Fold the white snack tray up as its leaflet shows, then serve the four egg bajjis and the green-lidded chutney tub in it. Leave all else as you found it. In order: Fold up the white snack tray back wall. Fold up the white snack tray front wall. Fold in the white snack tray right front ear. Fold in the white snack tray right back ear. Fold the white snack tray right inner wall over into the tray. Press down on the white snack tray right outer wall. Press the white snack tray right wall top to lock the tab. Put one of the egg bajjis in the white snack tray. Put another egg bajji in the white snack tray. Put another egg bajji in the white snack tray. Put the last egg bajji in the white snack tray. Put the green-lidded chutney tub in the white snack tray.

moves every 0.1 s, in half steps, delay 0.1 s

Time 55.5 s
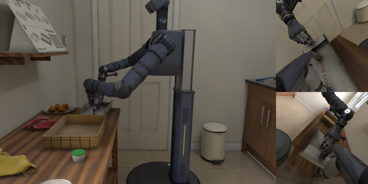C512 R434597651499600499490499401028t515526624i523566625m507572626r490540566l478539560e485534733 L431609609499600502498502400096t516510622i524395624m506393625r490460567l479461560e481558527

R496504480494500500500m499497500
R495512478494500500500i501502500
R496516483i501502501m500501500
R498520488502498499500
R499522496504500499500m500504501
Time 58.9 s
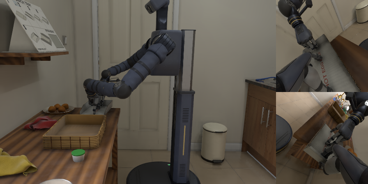C512 R434607649486598512490511401000t515544622i522559623m506559622r490540563l479539557e484538730 L431609609499600502497502400096t517510622i524395624m507394625r490460567l479461560e481558527

R499494498464500504500r500500497 Lt500498501
R500494500461500504500t506533479r500500497l500500498 Lm500505502
R497494497474500501500i498483492m499488494r500501497l500500498
R494492492500500494500e486492496
R494492490513500494500t506531480m499487493l500501498 Lm500503502
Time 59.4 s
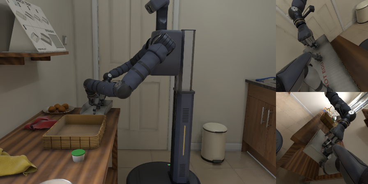C512 R434607649485598489490487401000t515545621i522560624m507560623r491540558l479539553e491538735 L431609609499600503497503400096t516511622i524395624m507395625r490460567l479461560e481558526

hold
Rr499501499 Lm500503502
Lm500503502
Rr500501499l500501499 Lm500502502
R496494493499500498500t505530482i499484493m498488494r500501499
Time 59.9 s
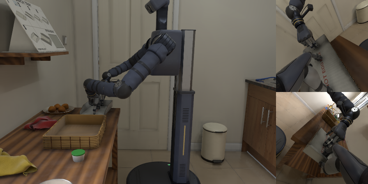C512 R434607649487599495489493401000t515545621i522559624m507560623r490541557l479540552e488537733 L431609609499600503497503400096t516511622i524395624m507395626r490460567l479461560e481558526

R494492492503498487500t504523488i500488495m499492496l500501499
R491492492507498474500t502516493i500492497m499496498r500501499l500501499 Lm500501501
R489494491506500466500t501509496i500495498m500499499r500501499
R491496492503500463500t501507497i500497499m500501500
R491500495499500464500t500505498i500499499m500502501 Lm499501501
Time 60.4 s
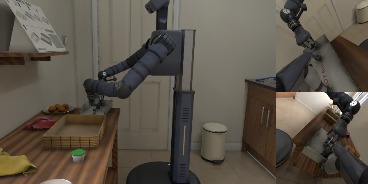C512 R434607649506600499489499401002t515543622i523559624m506560623r490543555l478542550e483537730 L431609609499600503497503400096t516510623i524395624m507395626r490460567l479461560e481558526

R491504495498500470500t500504499i501500500m500503501 Lt500498500
R492508496497500481500t500504499i500501500 Lm500501501
R496510498t502505498l500500501 Lm500501501
R497512500
Rt501506498m500501500 Lm501501501
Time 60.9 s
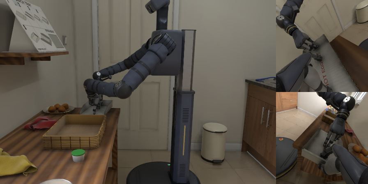C512 R434607648523597497490500401008t515539623i523560624m506563624r490543554l478542551e478539724 L431609609499600503497503400096t515510622i524395624m506394626r490460567l479461560e481558526

Rt501505498r499500502
hold
Rt501505499r500500502
hold
Lt501498500
Rr500499502l501499501 Lm501500500
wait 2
Lm501501501
Lt502499501
hold
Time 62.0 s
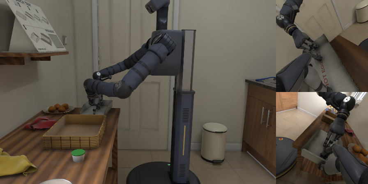C512 R434607648522597498490500401009t515538624i523560624m506564624r490543555l478541552e478539724 L431609609499600502498502400096t516510622i524395624m506393625r490460567l479461560e481558526

hold
hold
hold
Rr500500502 Lm501500502
hold
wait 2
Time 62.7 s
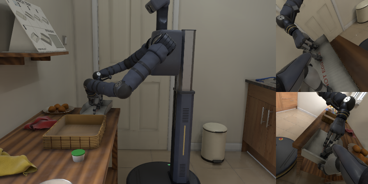C512 R434607648522597497490500401009t515538624i523560624m506564624r490543555l478541552e478539724 L431609609499600503498503400096t516510623i524395624m506394626r490460567l479461560e481558526

hold
hold
Lm501500500
hold
Lm500499500
hold
hold
hold
hold
Lm501499501
hold
hold
hold
hold
Lt502499500
hold
hold
hold
hold
hold
hold
Lt503499500
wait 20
Lm500500501
hold
hold
hold
hold
hold
hold
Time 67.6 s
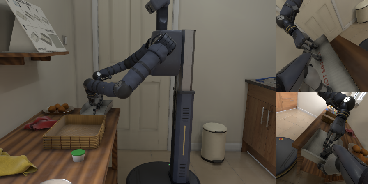C512 R434607648522597497490500401009t515538624i523560624m506564624r490543555l478541552e478539724 L431609609499600502497502400096t516510622i524395624m506394625r490460567l479461560e481558526

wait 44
R498506501
R498500501t500503499i500501501m500501501l500500501
R500496500500500500500t500495500i500505501m500502501r500497504l501498503
R500490500500500506500t500491500m500501501r500498505l500499504
R500466500498500510500t500481501i500512501m500509501r500498508
R496442501493502514500t500492501i500503501m500502501l500500502
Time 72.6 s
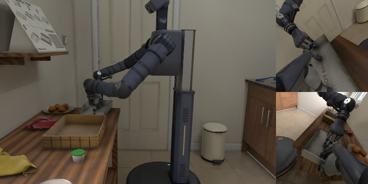C512 R434605648520598498490500401018t515532624i523565625m506566625r490541560l478540555e479539725 L431609609499600503497502400096t517510622i524395624m507394625r490460567l479461560e481558526

R485426507493504519500t500489500i500509500m500508500l501500502e514462532
R476420512497506521500t500486500i500514500m500514500r500500502
R466432513500508518500t500485500i500515500l500500502 L503514497
R462452511503510516500m500509500 L503508495
R458464509506510516500 L505508478
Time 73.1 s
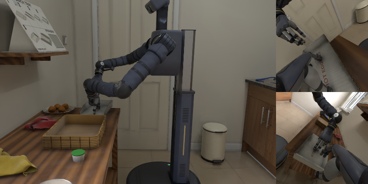C512 R428586650502600494485495401057t515511625i524584626m506583625r490540566l478540558e482530733 L431609609499600502497502400096t517509622i524395624m506393625r490460567l479461560e481558526

R457470505506512516500l501499501 L504508458t500500501
R458476496506512516500 L502508443t498502501m501504501
R456484488506510516500 L501508439t498501500m500506501
R452492480507510518500 L501508439t498500500m500507501
R451500476507512518500 L502508441t499499500m500508501
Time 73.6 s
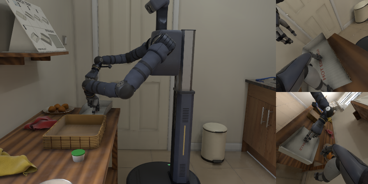C512 R415579650487599500476497403061t515508625i523585626m506585625r490540566l479539559e479527732 L432609597499600502497502400096t517509623i524395624m506390625r490460567l479461560e484556520

R453506472506512516500 L502508449t499499500m500508501
R453508466506510516500 L502502459t499499500m500508501
R452510465506510516500 L501480470m500508501
R452510465504510517500 L499450477
R453510466504510517500 L499424477t500503500m500499500
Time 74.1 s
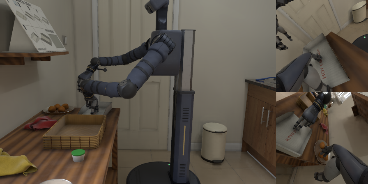C512 R401581642473596508466498406061t515508625i523585626m506585625r490540566l479539559e472531724 L432606587500600501497501400096t515508623i524395624m506398626r490460567l479461560e488554512

R456510466506510516500 L500416472t500504500m500496500
R456510466506512516500e474512459 L500430463501492507500t500504500m500495500e511464457
R453510466506512516500 L500450453502484514500
R453510466506510516500 L499468443504480520500
R455512465506510516500 L500480440504478523500
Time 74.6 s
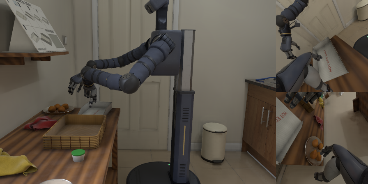C512 R388583633460590516457497410061t515508625i523585626m506585625r490540566l479539559e465535712 L431588577492600501505502400096t515512623i524395624m506394626r490460567l479461560e491546502

R456510466506510516500 L500486438504476523500
R457510468506510516500 L497488437505476525500
R459510469506510516500 L496490436505476525500
R463510471504508515500 L499490436502478524500
R467508476503506513500 L499490436502478524500
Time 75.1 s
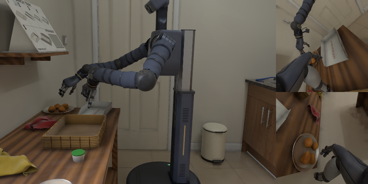C512 R376585625450583525449495414061t515508625i523585626m506585625r490540566l479539559e459540699 L430584560469595501526509404096t515512623i524395624m506394626r490460567l479461560e509540488

R471506480503506510500 L499492436505476525500
R475506482502506509500 L496492436505476525500
R479504484502506509500 L497490437504476523500
R488502492 L497492443502478522500
R496500498 L497492453503482519500
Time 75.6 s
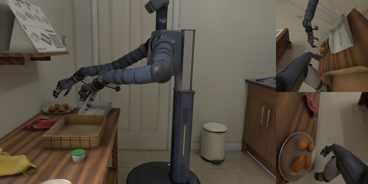C512 R368587620445578530445493417061t515508625i523585626m506585625r490540566l479539559e457542688 L428581542449586495543520412096t515512623i524395624m506394626r490460567l479461560e525529480

L499496474502490512500
L501498492
hold
hold
hold
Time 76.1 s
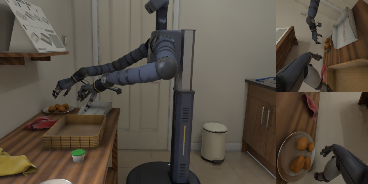C512 R368587620445578530445493417061t515508625i523585626m506585625r490540566l479539559e457542688 L428580537444582493547525415096t515512623i524395624m506394626r490460567l479461560e530526478

hold
R503500500
R503500500
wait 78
R493516504491506489500t500499500i500501500m500501500
R484534506484514477500
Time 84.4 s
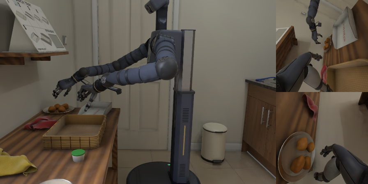C512 R368587620445578530445493417061t515508625i523585626m506585625r490540566l479539559e457543688 L428580537444582493547525415096t515512623i524395624m506394626r490460567l479461560e530526478

R480540507481516474500
R482542507479516475500
R485544507483512480500
R488546505488508486500t500503500i500498500m500496500
R491540505494504492500t500504500i500492500m500495500
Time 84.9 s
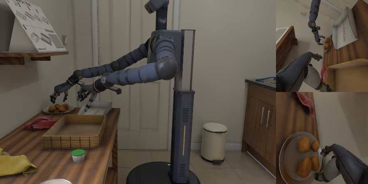C512 R365598621466592522433493426063t515508625i524586626m506586625r490540566l479539559e456543681 L428580537444582493547524415096t515512623i524395624m506394626r490460567l479461560e530526478

R495534504i500496500m500495500
R498520501t500504500i500496500m500495500
Rt500504500i500497500
hold
Rt500501500 L500500500
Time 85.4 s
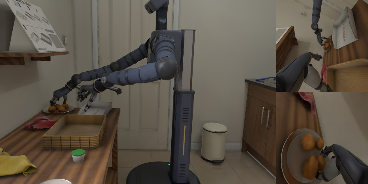C512 R364605622470593520432493427051t515513625i524579626m506578625r490540566l479539559e456544677 L428580537444582493547524415096t515512623i524395624m506394626r490460567l479461560e530526478

Rt500506499i500496499m500496499r500501498l500501499
Rt500512499i500493499m500493499r500500497l500500497
Rt501514498i499492499m500492499l501500497
Rt501512498i499492499m500492499r500500497l501500497
Rt501512498i499492499m500492499r500500497
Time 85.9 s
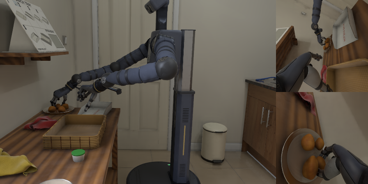C512 R364605622470593520432493427037t515521624i523573625m506573625r491540564l479539557e456544677 L428580537444582493547524415096t515512623i524395624m506394626r490460567l479461560e530526478

R500496500i500492499m500492498l500500498
R500480500t501513497i500492499r499500497l500500498
R502460499t501514497m500492498l500500498
R504440499t501515497r500501497l500501498e491478526
R507424496e489472527
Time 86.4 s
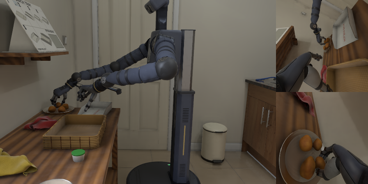C512 R364601622470593520432493427035t515521624i524571625m506571625r490540560l479539554e456543679 L428580537444582493547525415096t515512623i524395624m506394626r490460567l479461560e530526478

R506418498e489470525
R505426496i499492498r500501498l500501499
R503456497
hold
R500500500r499501499l500501499
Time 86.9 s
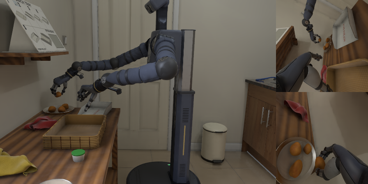C512 R365583621469593520432493427034t515521624i524571625m506570625r490541557l479541552e453537684 L428580537444582493547525415096t515512623i524395624m506394626r490460567l479461560e530526478

hold
hold
hold
hold
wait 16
R533500501500498506500
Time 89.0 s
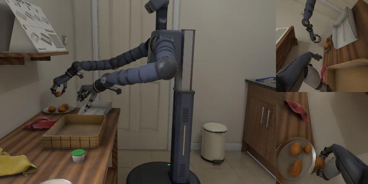C512 R365583621470593520432493427034t515521624i524571625m506570625r490542556l478542551e453537684 L428580537444582493547524415096t515512623i524395624m506394626r490460567l479461560e530526478

R568502500499496511500
R593504503497494513500
R603502502499494514500
R608504501499494514500
R608506498499492514500e551532554
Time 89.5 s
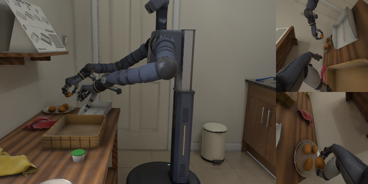C512 R386584621459589517436485424034t515521624i524571625m506570625r490542556l478542551e462544697 L428580537444582493547525415096t515512623i524395624m506394626r490460567l479461560e530526478

R609506500499492514500e552530550
R611508501497494515500e554532543
R608512501497494515500
R601522502499492514500
R578550500501494510500t503515497i499493499r500501500
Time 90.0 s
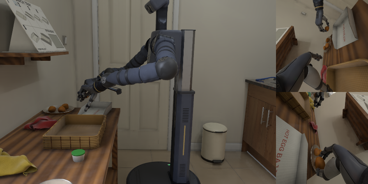C512 R414586621445583512445475421034t515521624i524571625m506570625r490542556l478542551e477553710 L428580537444582493547525415096t515512623i524395624m506394626r490460567l479461560e530526478

R551574499500498506500
R526574499
R513558500
R506540500
R503528500t500511498i499494499m500495498
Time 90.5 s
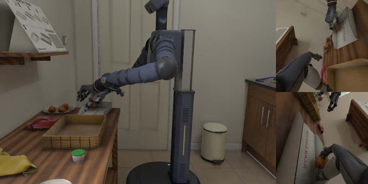C512 R425602621442581511447472420034t517521624i524571626m506570625r490543556l478542551e489562712 L428580537444582493547524415096t515512623i524395624m506394626r490460567l479461560e530526478

R500514500t500504500i500498500m500498500
Rt500499500i500501500m500501500
Rt500498500i500502500m500502500
Rt500497500i500503500m500504500
Rt500496500i500504500m500505500
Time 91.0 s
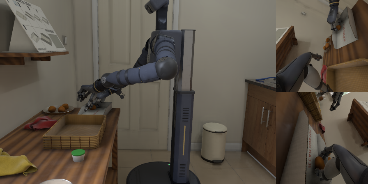C512 R425605621442581511447472420038t517519625i524573626m506571625r490543556l478542551e491563711 L428580537444582493547524415096t515512623i524395624m506394626r490460567l479461560e530526478

Rt499495500i500507500m500507500r500500503l500498504
Ri500505500r500499504l500499503
Rr500498507l501498506
Rr500499504l500500503
R500496500t499500500m500501500r500501503l500500503e493494504
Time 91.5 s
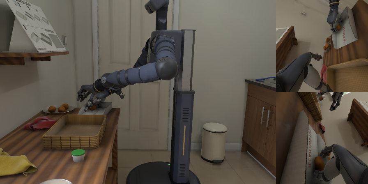C512 R425605621442581511447472420050t516514625i524580626m506579625r490541562l478540556e491563711 L428580537444582493547525415096t515512623i524395624m506394626r490460567l479461560e530526478

R500472500r500500502l500500502
R499444498t499497500i500504500m500504500r500500502
R489424496t500489500i500512500m500512500
R477420491503498500500t500489500r500499501l501500501
R449444480506494500500r500499501
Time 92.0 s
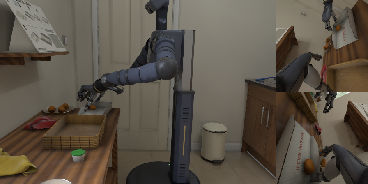C512 R423592620442580511447472420065t515507625i524588626m506587626r490541565l478540558e487560712 L428580537444582493547525415096t515512623i524395624m506394626r490460567l479461560e530526478

R425472469507492502500e438472466
R411490462508492504500r500500501l500499501e438472458
R411498462508490504500
R411502462507490502500
R412502464507492502500
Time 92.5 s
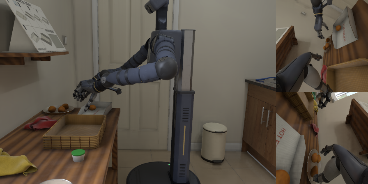C512 R402586611439578512454478414074t515502625i524592626m506591625r490540566l479539560e471553703 L428580537444582493547524415096t515512623i524395624m506394626r490460567l479461560e530526478

R419500466507492502500
R427502469507492502500
R441502476504494502500
R456500482504496502500
R477500491
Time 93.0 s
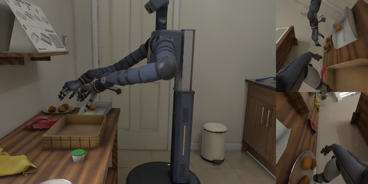C512 R382587603437577513460482410074t515502625i524592626m506591625r490540566l479539560e460546690 L428580537444582493547524415096t515512623i524395624m506394626r490460567l479461560e530526478

hold
hold
hold
hold
hold
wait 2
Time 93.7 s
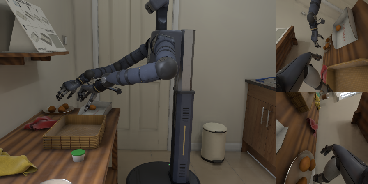C512 R380587603437576513460483410074t515502625i524592626m506591625r490540566l479539560e459545687 L428580537444582493547525415096t515512623i524395624m506394626r490460567l479461560e530526478

hold
hold
hold
hold
R500500500
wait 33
R500504500500498500500
R493530501
R487558503
R486570502
R487564500t500503500i500498500m500496500
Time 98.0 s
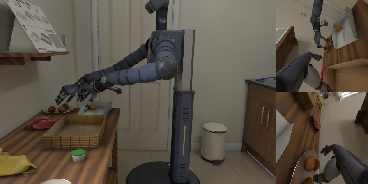C512 R378595603437577513461483409074t515502625i524592626m506591625r490540566l479539560e460548685 L428580537444582493547524415096t515512623i524395624m506394626r490460567l479461560e530526478

R490552501t500504500i500491500m500495500
R493536501t500504500m500495500
R496518501t500504500i500497500m500495500e499502493
Rt500504500i500498500m500496500
Rt500504500
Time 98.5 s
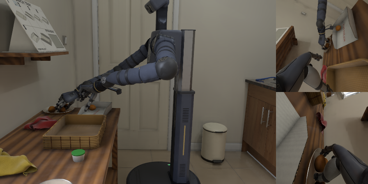C512 R376606603437576513461483409062t515507625i524584626m506585625r490540566l479539560e462552680 L428580537444582493547524415096t515512623i524395624m506394626r490460567l479461560e530526478

Rt500501500i499500500
Rt500506500i499497500m500496500r500500499l500500499
Rt500504500i500496500m500495500r500499500
Rt500504500m500495500
Rt500498500i500501500m500495500l501500500
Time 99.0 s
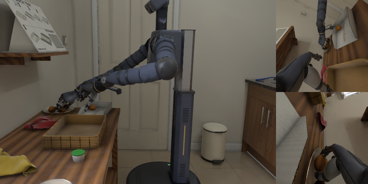C512 R376605603437576513461483409054t515511625i524582626m506579625r490540566l478539559e462551681 L428580537444582493547525415096t515512623i524395624m506394626r490460567l479461560e530526478

Rm500495500r500501500
Rt500499500m500495500
Rm500495500
Rt500505499i500499499m500498499
Rt500511499i500496499m500497498r500500497l500501498
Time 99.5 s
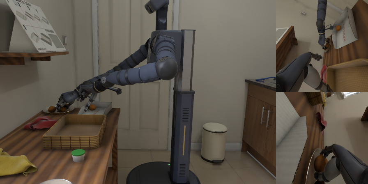C512 R376605603437576513461483409054t515509625i524583626m506573626r490540566l479539559e462551681 L428580537444582493547525415096t515512623i524395624m506394626r490460567l479461560e530526478

Rt501516499i500493500m500495498l500500497
Ri499494500m500494498r500500497l501500497
R500496500t501514498i499491499m500491498r500500497l501500498
R503482500t501514498r500500497l501501498
R506462500r500500497l500500498
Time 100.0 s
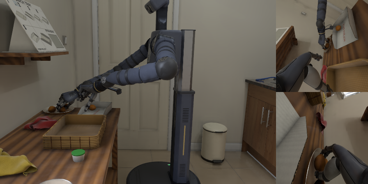C512 R376605603437577513461483409048t515513624i524580625m506572625r490540562l479539556e462551681 L428580537444582493547525415096t515512623i524395624m506394626r490460567l479461560e530526478

R509442498t501515498r500500497l500500498
R512428498
R512422498i500494500r500501497l500501498
R510430499
R506456498
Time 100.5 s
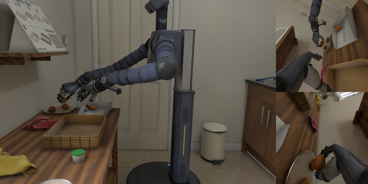C512 R379588603437576512461483409048t515513624i524580625m506572625r490541558l479540552e459546686 L428580537444582493547525415096t515512623i524395624m506394626r490460567l479461560e530526478

Ri499493499r499501499l500501499
hold
hold
Rr500502499
hold
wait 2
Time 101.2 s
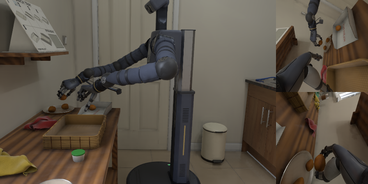C512 R379584602437577513461483409048t515513624i524580625m506572625r490543556l478541551e458544687 L428580537444582493547525415096t515512623i524395624m506394626r490460567l479461560e530526478

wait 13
Rm500494499
hold
R511500504
R536500512500500497500e508502525
R562500518502500496500e515506537
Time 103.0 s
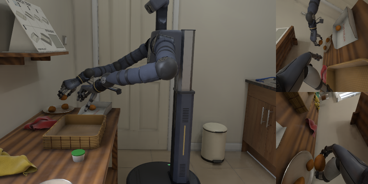C512 R381584603437577513461483409048t515513624i524580625m507572625r490543556l478541551e458544688 L428580537444582493547525415096t515512623i524395624m506394626r490460567l479461560e530526478

R580500521502500496500e523510546
R593502524502500493500
R596502524504500492500
R596502524502500493500
R596502524502500493500
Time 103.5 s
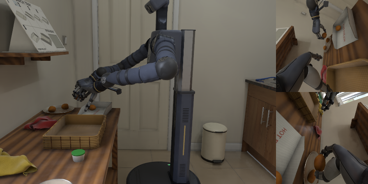C512 R404585609441579514461487409048t515513624i524580625m507572625r490543556l478541551e464547700 L428580537444582493547525415096t515512623i524395624m506394626r490460567l479461560e530526478

R596502527504500492500
R596502527504500492500
R594506525503500495500e529508531
R592518522505498493500
R579536520
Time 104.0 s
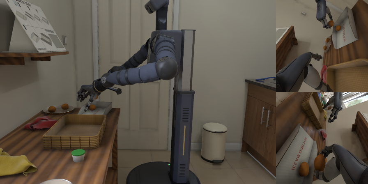C512 R430586616445582515460491409048t515513624i524580625m507572625r490543556l478541551e473550710 L428580537444582493547525415096t515512623i524395624m506394626r490460567l479461560e530526478

R554560515502500496500
R530572508
R514562504
R506546500
R503532500
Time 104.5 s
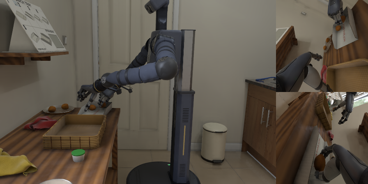C512 R441601619447584516461493408048t515513624i524580625m507572625r490543556l478541551e483556713 L428580537444582493547524415096t515512623i524395624m506394626r490460567l479461560e530526478

R503522500t501509499i499496500m500496499
Rt500501500i500499500m500499500
Rt500499500i500501500m500501500
Rt500498500i500502500m500503500
Rt500497500i500504500m500504500
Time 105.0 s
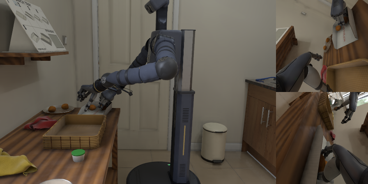C512 R441605619448584516461493408051t515511624i524581625m507573626r490543556l478541551e485558713 L428580537444582493547524415096t515512623i524395624m506394626r490460567l479461560e530526478

Rt500495500i500506500m500509500r500499501l500499501
Ri500504500m500511500r500500503l501498503
Rt500498500i500501500r500499504l500498505
Rr500497505
Rt500501500r500498505l500500502
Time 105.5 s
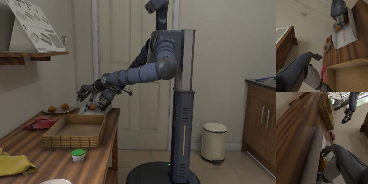C512 R441605619448584516461493408064t515507624i524586625m507585626r490542560l478539555e485558713 L428580537444582493547525415096t515512623i524395624m506394626r490460567l479461560e530526478

R500488500r500499505l501500502
R500458500e483484504
R494432500t500497500i500503500m500503500r500500502l500500502e471474503
R478418495r500500501l500500502e463468500
R455426490498498501500e458466493
